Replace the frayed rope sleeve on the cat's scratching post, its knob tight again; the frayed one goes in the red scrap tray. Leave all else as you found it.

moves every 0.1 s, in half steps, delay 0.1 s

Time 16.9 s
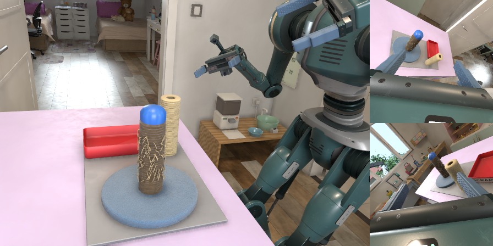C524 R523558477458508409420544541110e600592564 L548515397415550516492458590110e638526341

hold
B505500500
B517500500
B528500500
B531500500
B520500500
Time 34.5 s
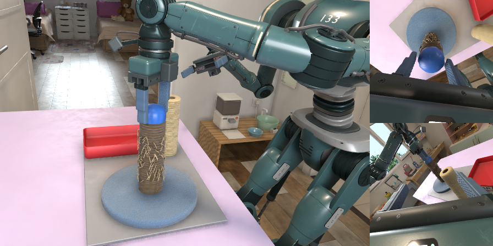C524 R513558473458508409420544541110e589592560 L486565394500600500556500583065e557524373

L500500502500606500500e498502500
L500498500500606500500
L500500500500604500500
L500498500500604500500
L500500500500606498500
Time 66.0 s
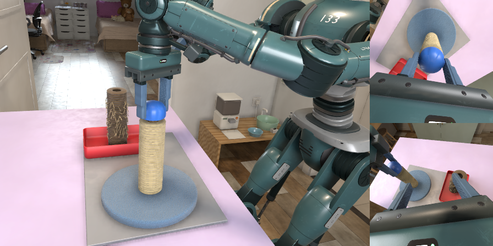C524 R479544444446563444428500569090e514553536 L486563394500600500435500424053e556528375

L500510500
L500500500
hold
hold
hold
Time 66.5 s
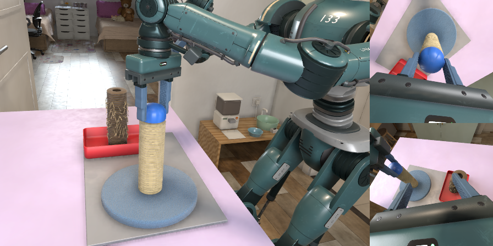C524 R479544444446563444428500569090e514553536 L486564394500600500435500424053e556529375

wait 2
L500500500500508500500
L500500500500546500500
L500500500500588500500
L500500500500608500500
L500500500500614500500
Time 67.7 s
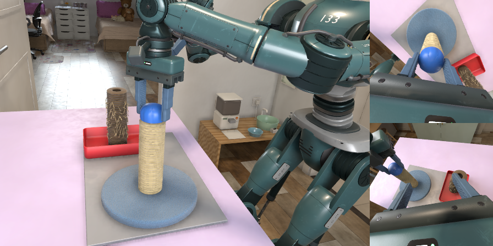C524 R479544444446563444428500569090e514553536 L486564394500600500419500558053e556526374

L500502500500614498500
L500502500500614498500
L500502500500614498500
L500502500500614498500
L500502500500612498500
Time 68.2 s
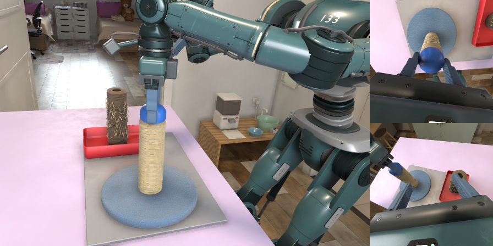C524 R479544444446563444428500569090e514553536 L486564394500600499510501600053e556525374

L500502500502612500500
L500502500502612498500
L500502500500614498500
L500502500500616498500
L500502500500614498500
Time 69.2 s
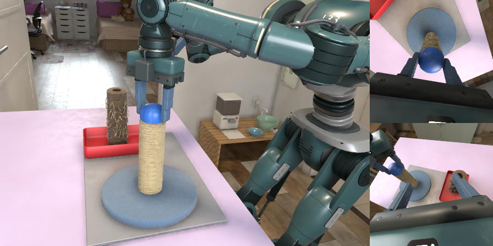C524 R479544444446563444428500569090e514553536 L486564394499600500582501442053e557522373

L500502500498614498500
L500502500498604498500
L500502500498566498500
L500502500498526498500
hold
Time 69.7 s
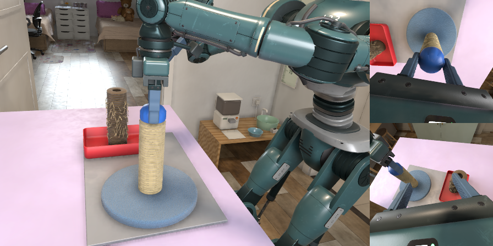C524 R479544444446563444428500569090e514553536 L486564394500600500513500401053e557522373

hold
L500502500498498500512
hold
hold
L500498500
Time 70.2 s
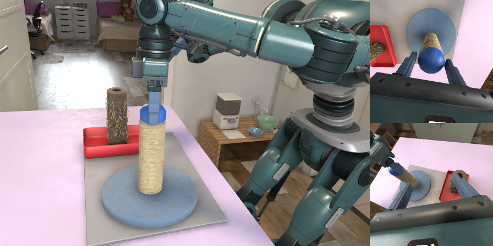C524 R479544444446563444428500569090e514553536 L486565394500600500513500401065e557522373

L500498500500492500500
L500498500500456500500e498510502
L500500500500414500500
L500502500500394500500
L500500500500392500500
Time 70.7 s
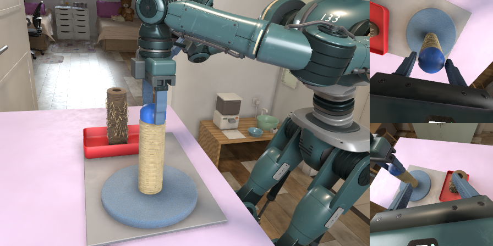C524 R479544444446563444428500569090e514553536 L486565394500600500552500415065e557523373

L500500500500390500500
L500500500498390500500
L500500500498390500500
L500500500500390502500
L500500500500390502500
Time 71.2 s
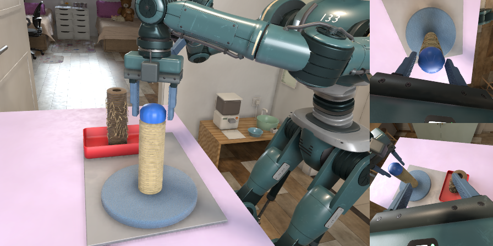C524 R479544444446563444428500569090e514553536 L486565394501600500600499499065e556524374

L500500500500390500500
L500500500500390500500
L500500500500390500500
L500500500498390500500
L500500500498390500500
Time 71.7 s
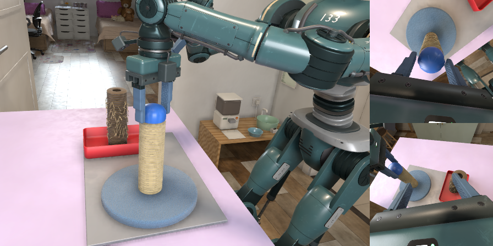C524 R479544444446563444428500569090e514553536 L486565394500600500553500585065e556525374

L500500500498390502500
L500500500500390502500
L500500500500390500500
L500500500500390500500
L500500500498390500500
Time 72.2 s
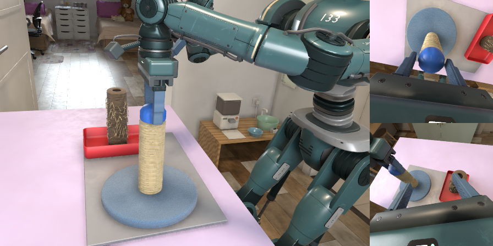C524 R479544444446563444428500569090e514553536 L486564394500600500457500590065e556525374

L500500498498390500500
L500502500500392500500
L500502500500398502500
L500500500500434500500
L500498500500476500500
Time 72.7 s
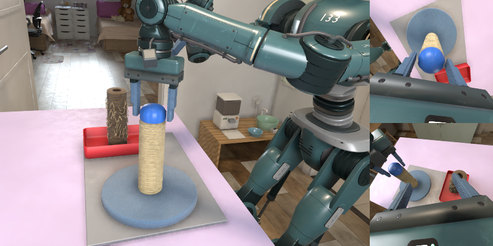C524 R479544444446563444428500569090e514553536 L486565394500600500401500517065e556527374

hold
L500500500500500500476
hold
hold
hold
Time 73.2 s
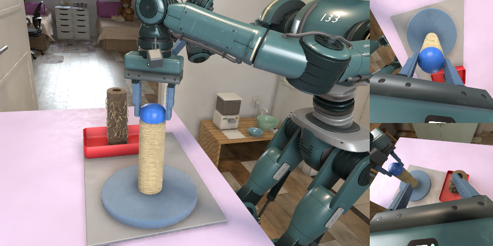C524 R479544444446563444428500569090e514553536 L486565394500600500401500512055e556527374

L500502500500508500500
L500502500500548500500
L500502500500590500500
L500502500500608500500
L500502500500612500500
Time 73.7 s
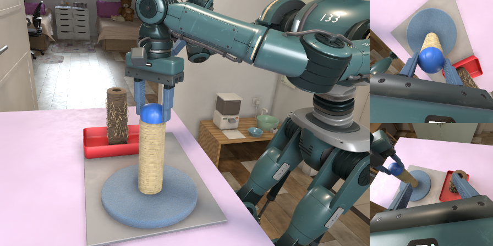C524 R479544444446563444428500569090e514553536 L486565394500600500410500544054e556526374

L500502500500614500500
L500502500500612498500
L500502500500614498500
L500502500502614500500
L500502500502614500500e500502498
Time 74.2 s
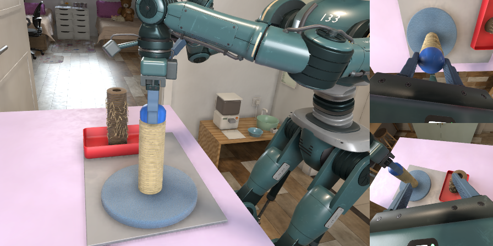C524 R479544444446563444428500569090e514553536 L486565394500600499503501600054e556525374

L500502500500614498500
L500502500500612498500
L500502500502614498500
L500502500502614498500
L500502500502614498500
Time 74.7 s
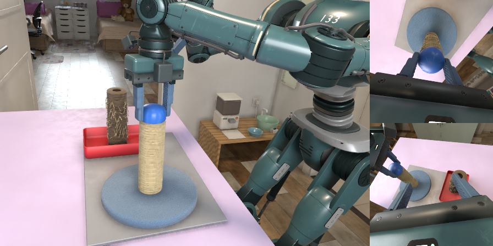C524 R479544444446563444428500569090e514553536 L486565394499600499588501547054e557524374

L500502500502614498500
L500502500500612498500
L500502500500614498500
L500502500500614498500
L500502498498614498500
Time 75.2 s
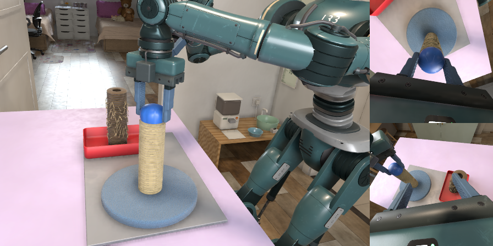C524 R479544444446563444428500569090e514553536 L486565394499600500585501447054e557523373

L500502498498612498500
L500502500498614498500
L500502500498606498500
L500502500498568498500
L500502500498526500500
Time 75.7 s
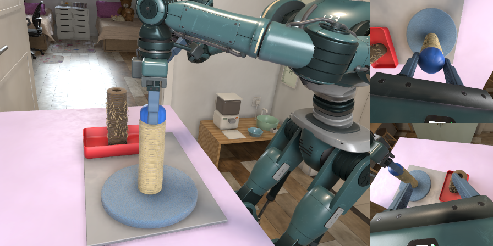C524 R479544444446563444428500569090e514553536 L486565394500600501510501400054e557522373

hold
hold
L500500500498500500511
L500498500498492500500
L498498500498452500500
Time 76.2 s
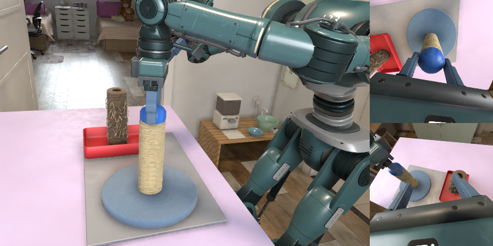C524 R479544444446563444428500569090e514553536 L486565394500600500499500400060e557522373

L498498500498412500500
L500500500498390500500
L500500500500388502500
L500500500500388502500e500510498
L500500500500388500500
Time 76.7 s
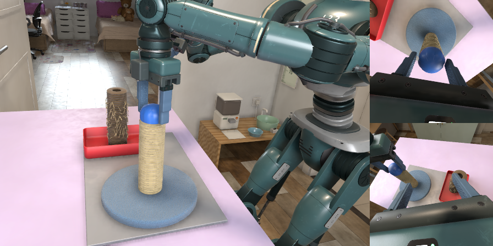C524 R479544444446563444428500569090e514553536 L486565394500600500567500426065e557522373

L500500500500386500500
L500500500498388500500
L500500500498386500500
L500500500500386502500
L500500500500388502500
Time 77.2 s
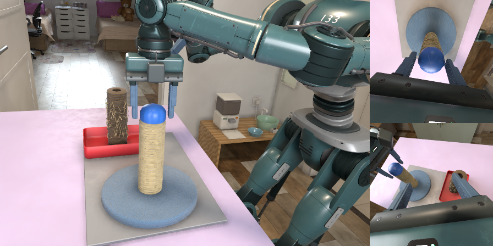C524 R479544444446563444428500569090e514553536 L486565394501600500595500531065e556523374

L500500500500388500500
L500500500500386500500
L500500500498386500500
L500500500498388500500
L500500500500388502500
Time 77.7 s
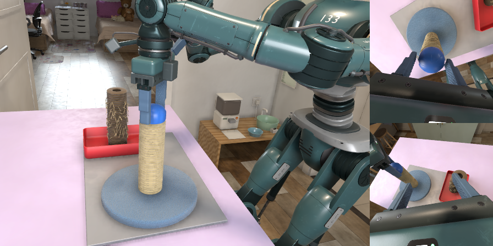C524 R479544444446563444428500569090e514553536 L486565394500600500521500598065e556524374

L500500500500386502500
L500500500500386500500
L500500500500386500500
L500500500498386500500e499510504
L500500500498388500500
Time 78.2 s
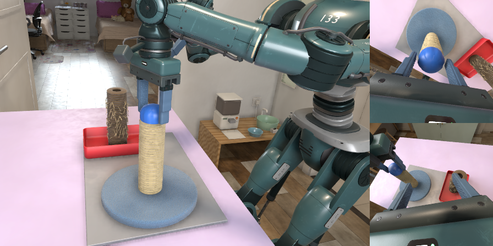C524 R479544444446563444428500569090e514553536 L486565394500600500426500567065e556525374

L500502500500396500500
L500502500500432500500
hold
L500498500500496500500
L500498500500500500476
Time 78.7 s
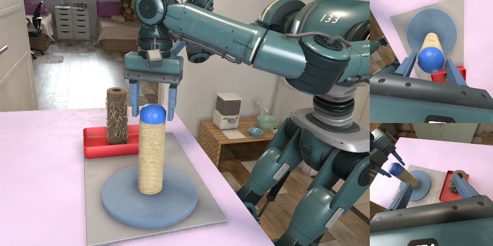C524 R479544444446563444428500569090e514553536 L486565394500600500401500512065e556527375

L500500500
hold
L500502500
L500502500500508500500
L500502500500546500500
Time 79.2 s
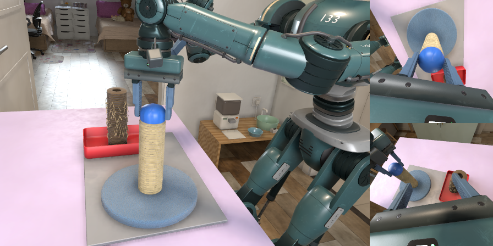C524 R479544444446563444428500569090e514553536 L486565394500600500401500513055e556527375

L500502500500590500500
L500502500500610500500
L500502500502612500500
L500502500502612500500
L500502500502612500500
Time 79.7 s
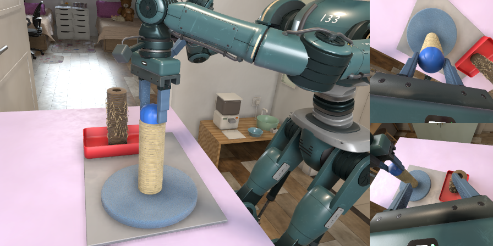C524 R479544444446563444428500569090e514553536 L486565394500600499444501583055e556526374

L500502500502614498500
L500502500502614498500
L500502500502614498500
L500502500502614500500
L500502500502612498500
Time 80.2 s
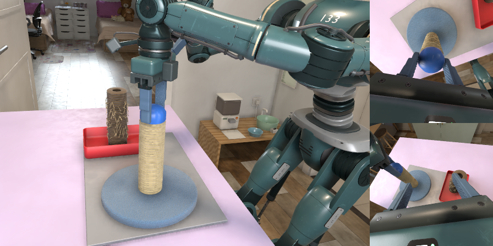C524 R479544444446563444428500569090e514553536 L486565394500600499543501590055e556524374

L500502500502614498500
L500502500502614498500
L500502500500614498500
L500502500500614498500
L500502500500614498500
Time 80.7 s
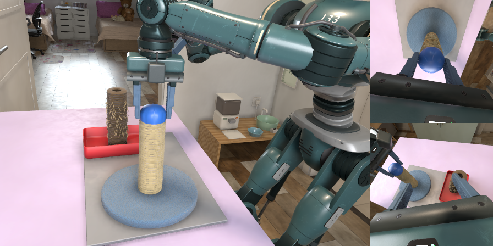C524 R479544444446563444428500569090e514553536 L486565394499600499600501507055e557523373

L500502500500614498500
L500502500501614496500
L500502500501614496500
L500502500498614498500
L500502500498614500500
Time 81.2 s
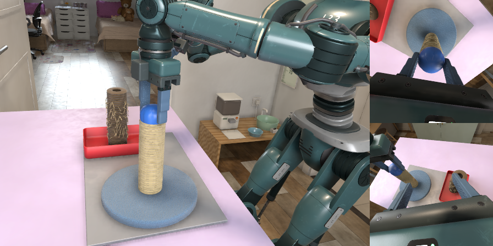C524 R479544444446563444428500569090e514553536 L486565394500600501565501424055e557522373

L500502500498606500500
L500502500498566500500
L500502500498524500500
hold
hold
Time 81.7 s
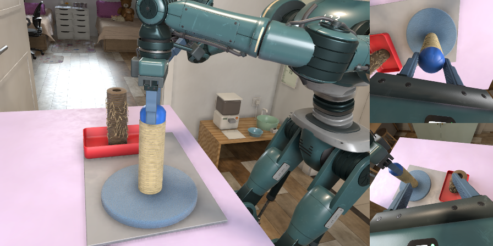C524 R479544444446563444428500569090e514553536 L486565394500600500498500400055e557522373

L500500500498500500511
L500498500498492500500e500506502
L500498500498456500500
L500500500500418500500
L500500500500400500500
L500500498500396500500
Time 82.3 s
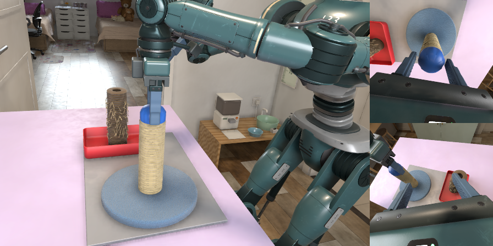C524 R479544444446563444428500569090e514554536 L486565394500600500528500404066e557523373

L498500500498396500500
L500500500498396500500
L500500500500396502500
L500500500500396502500
L500500500500396500500
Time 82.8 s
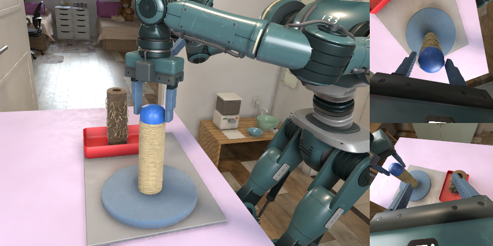C524 R479544444446563444428500569090e514554536 L486565394500600500595500468066e557523373

L500500500500396500500
L500500500500394500500
L500500500500396500500
L500500500498396500500
L500500500498396500500
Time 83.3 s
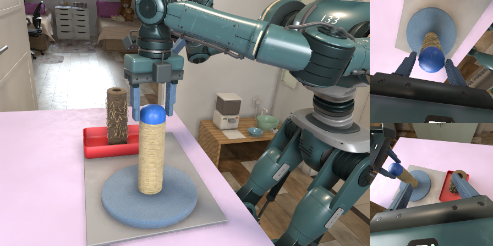C524 R479544444446563444428500569090e514554536 L486565394500600500580500560066e557524374

L500500500500396502500
Re502500500 L500500500500396502500e500512500
L500500500500396500500
L500502502500396500500
L500500500498396500500
